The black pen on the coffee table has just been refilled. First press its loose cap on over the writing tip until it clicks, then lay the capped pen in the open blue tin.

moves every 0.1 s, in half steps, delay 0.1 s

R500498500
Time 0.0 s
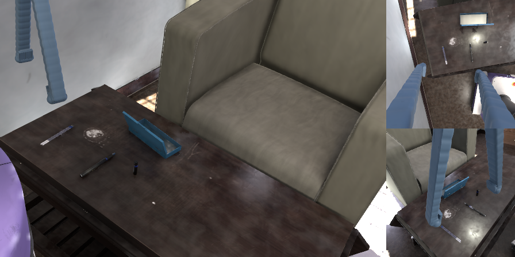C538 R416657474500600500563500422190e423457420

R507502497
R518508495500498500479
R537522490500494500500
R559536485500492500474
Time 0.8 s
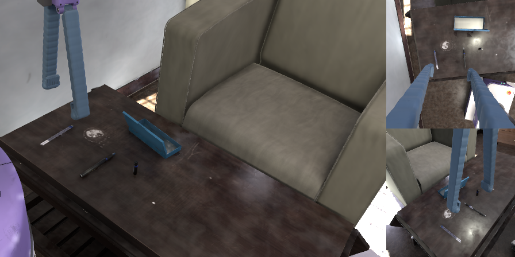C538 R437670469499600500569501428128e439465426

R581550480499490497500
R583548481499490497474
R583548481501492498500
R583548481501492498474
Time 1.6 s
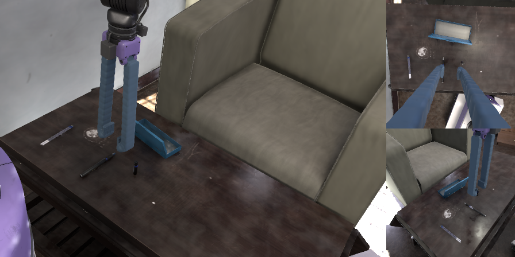C538 R473692461499600500579501439045e467483431

R563536486499492497500
R544524487
R522510495502498497500
R509502496
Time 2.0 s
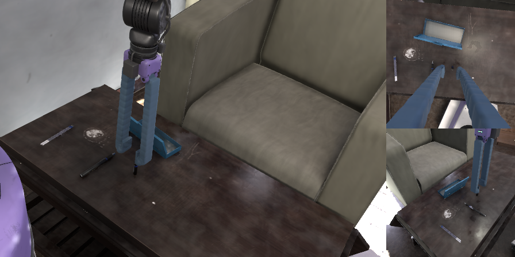C538 R483698459499600500581501442045e476489431

hold
hold
hold
hold
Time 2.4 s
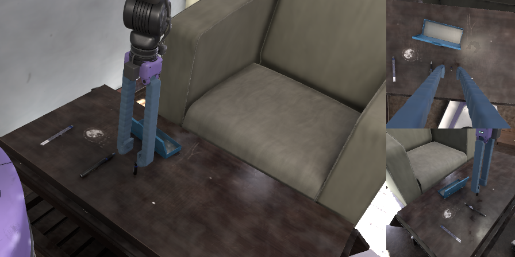C538 R483699458500600500581500442045e475489431

R498496499
R498494499
hold
hold
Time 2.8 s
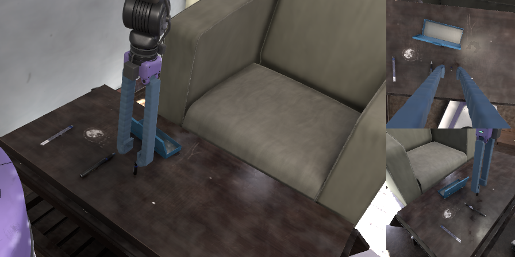C538 R483698458500600500581500442045e475488431

R498498499500500500494
R499506497
R498516496500500500488
R499532494
R499544494500500500494
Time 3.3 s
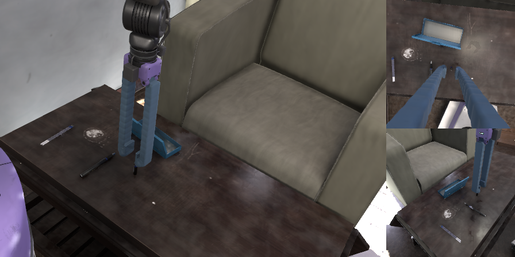C538 R483701458500600500581500442032e476492432

R499538497
R500524500
R500508500
hold
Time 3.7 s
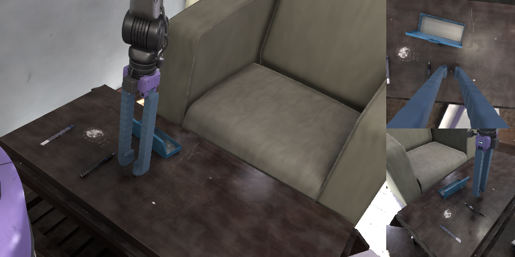C538 R483708458500600500581500442026e476498433

hold
R500496500500500500482
hold
hold
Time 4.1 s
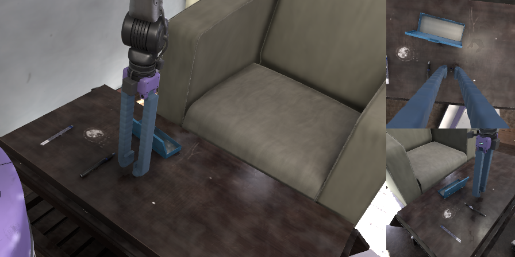C538 R483709458500600500581500442017e476498433

hold
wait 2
R503498507
R509500513
R513502517
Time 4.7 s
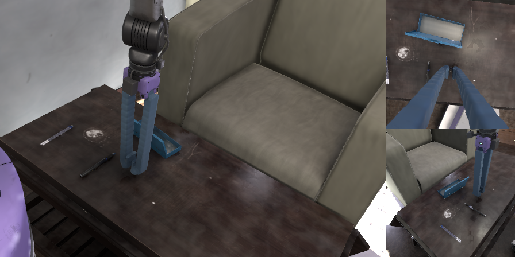C538 R483709458500600500581500442010e477499433

R513506520500500500497
R515510521
R513516520
R511518516
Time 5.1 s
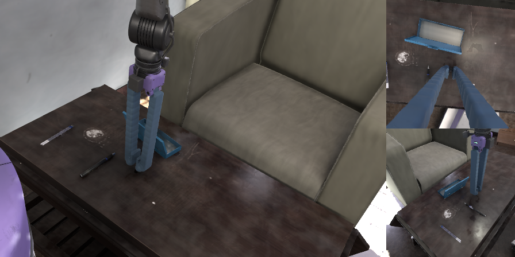C538 R487710463500600499581500442011e478501433

R509520513
R505520508
R504514509
R497496508503500499500
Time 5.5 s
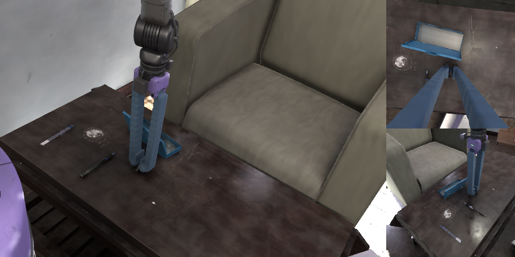C538 R489713466500600499581500442011e479505434

R493480512504500498506
R481476523504500498500
R468484539504500498500
R460492553505500496500
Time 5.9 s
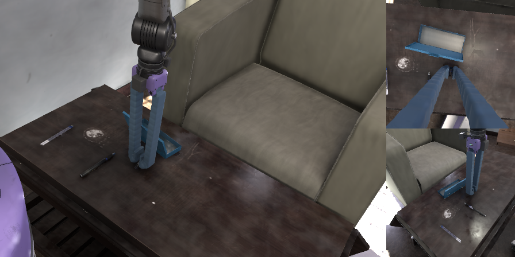C538 R486711470501600502581500442010e475503434

R455496557505500496500
R455498557508500495500
R458500552507500497500
R468502539507500497500
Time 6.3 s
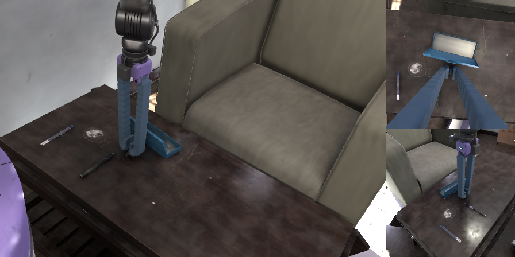C538 R478711480504600504581499442010e466505436

R480506525
R490504512
R496500502
hold
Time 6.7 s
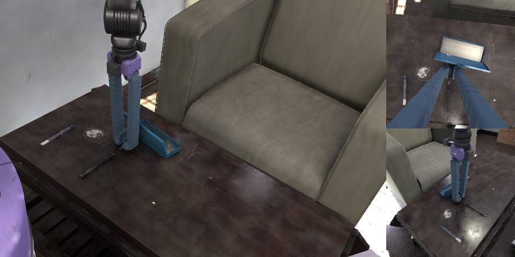C538 R473712487505600507581500442010e461507438

hold
hold
R498500499
R497502498
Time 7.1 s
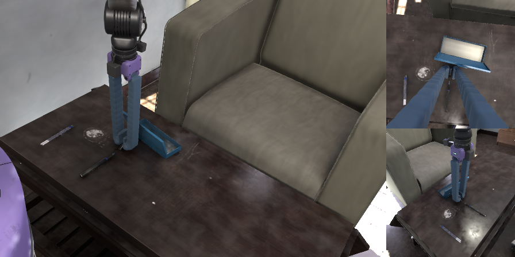C538 R473712487505600507581500442010e461507438

R497506498500498500500
R497508498
R497508498
R498508499
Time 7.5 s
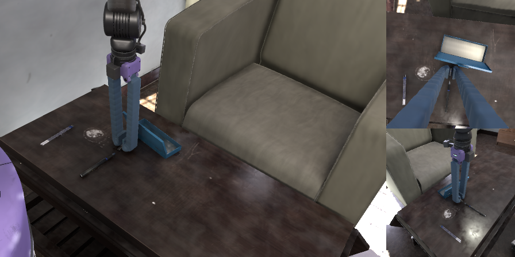C538 R473714486505600507582500443011e461509438

R498506499
R498506499
R500496500
hold
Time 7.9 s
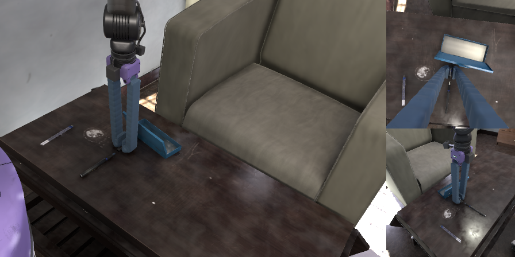C538 R473715486505600506582500443010e461510438

hold
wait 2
R498496499
hold
R496496495499500502500
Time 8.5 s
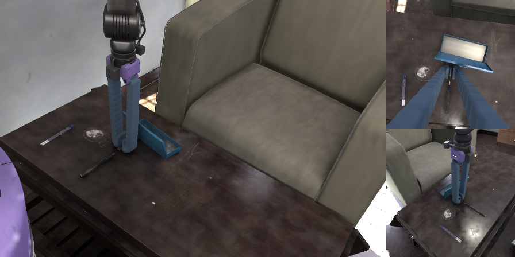C538 R473715486505600507582500443010e461510438

R493498489496500502500
R491498485495498504500
R487498483492498505500
R487496480492500505500
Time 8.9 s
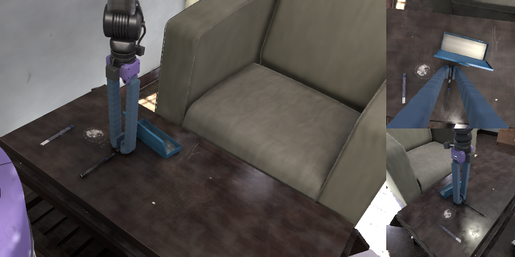C538 R471715484503600505582500443010e461510438

R486498481494500506500
R489498484
R493498489
hold
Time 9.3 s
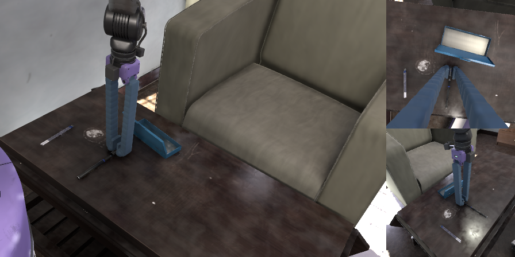C538 R469715481500600501582500443010e462510438

hold
R500500500
R500502500
R498502499
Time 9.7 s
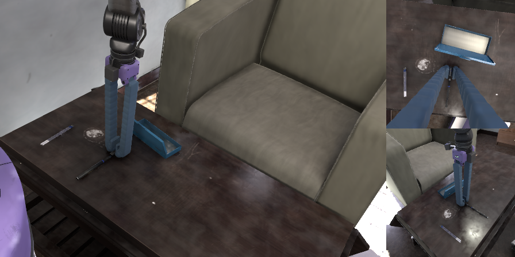C538 R468715480500600500582500443010e462510438

R498502496
R494502491
R491502487
R490502486
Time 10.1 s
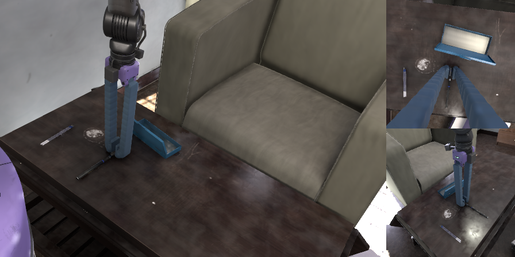C538 R468716480500600501582501443010e461510438

R493502489497502501500
R495500492
hold
hold
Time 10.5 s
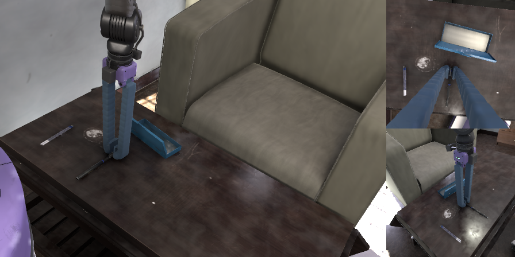C538 R467716478500600500582500443010e461510438

R500498500
hold
hold
hold
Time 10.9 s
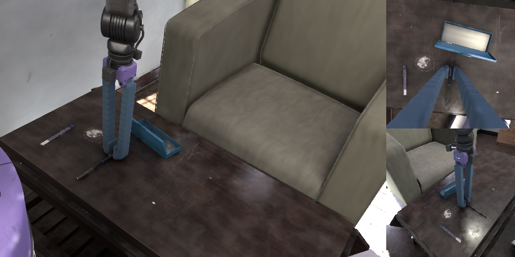C538 R467716478499600499582500443010e461510438

R500496500500500500500
hold
hold
hold
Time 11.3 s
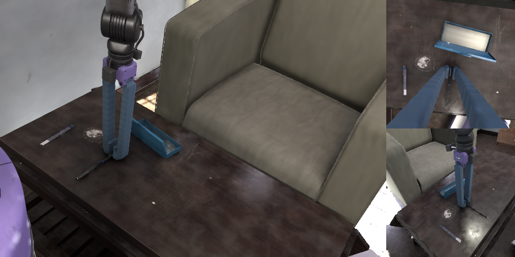C538 R467716478500600499582500443010e461510438

R498498499500500500512
hold
hold
hold
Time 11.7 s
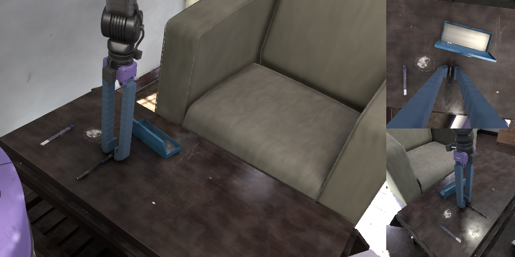C538 R467716478499600499582500443022e461510438

hold
R498490499501500498500
R499478497
R498466496503502499500
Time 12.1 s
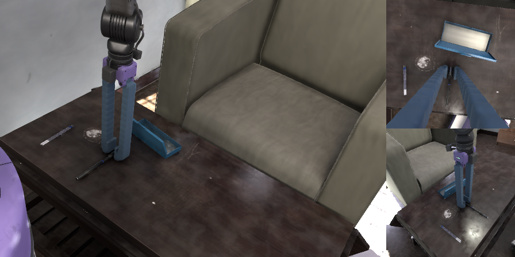C538 R467715478500600500582500443023e461509438

R498462496502508501534
R494472491500526500500
R490486486500548500540
R483496478497564501536
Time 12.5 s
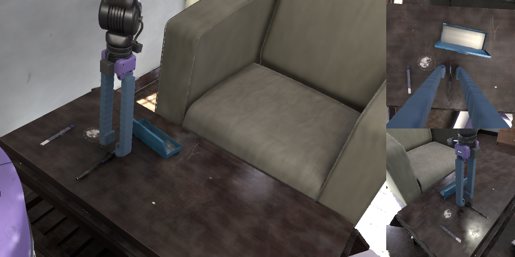C538 R466709477500600501577501436054e460502437

R483498475499574502540
R483498475500580500538
R483498475500582500540
R481496474500580500533
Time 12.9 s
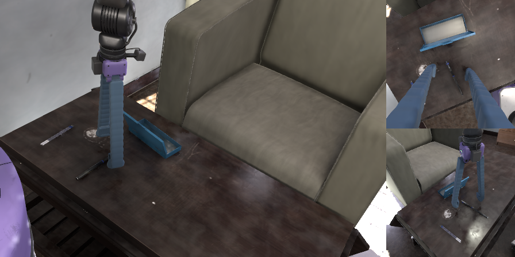C538 R463709472500600501534501406123e458501437

R481496474499580502540
R483500475499580502534
R483506478499576502500
R485510479500562500500
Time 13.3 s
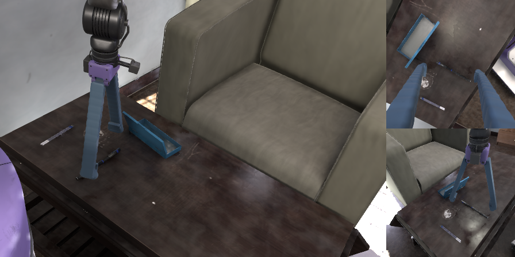C538 R458709466500600501467501406190e455500437

R490512486500542500500
R494508494500524500500
hold
hold
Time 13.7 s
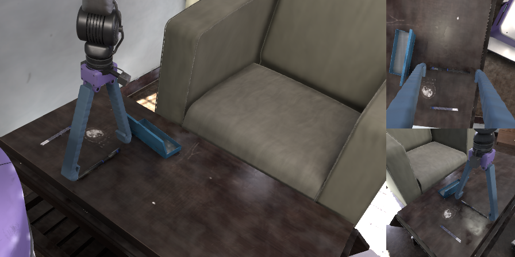C538 R457712464500600501442501418190e453501437

hold
R500498500
R500502500
R499510502500498500500
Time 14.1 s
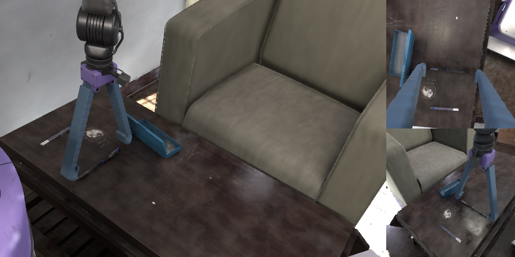C538 R457712464500600501443501418190e454502438

R498520503
R498524503500498500500
R499520502500498500500
R501512503
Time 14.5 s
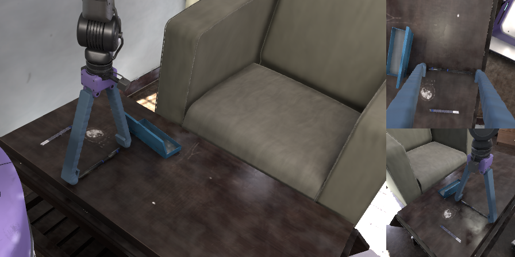C538 R456717465500600500444500417190e453505438

R500506500
hold
hold
R499496497500500500491
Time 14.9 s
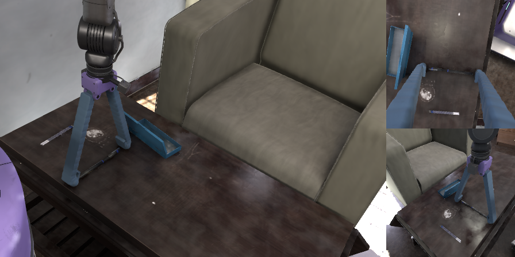C538 R456718465500600500444500417190e454508439

hold
R500498500
hold
R500498500500500500483
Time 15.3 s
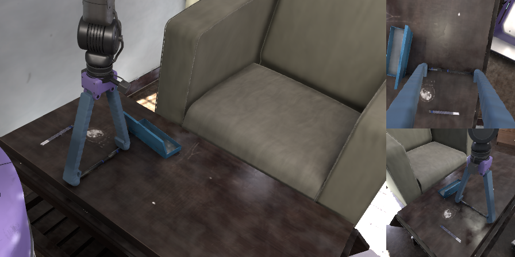C538 R456718465500600500444500417181e454508439

hold
R500498500503500499484
R500502500
R501506503504500498495
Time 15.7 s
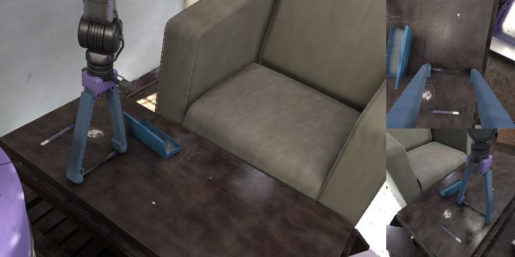C538 R456717464499600500444500417153e454507438

R502508501
R502510501504500498496
hold
R502510501504500498495
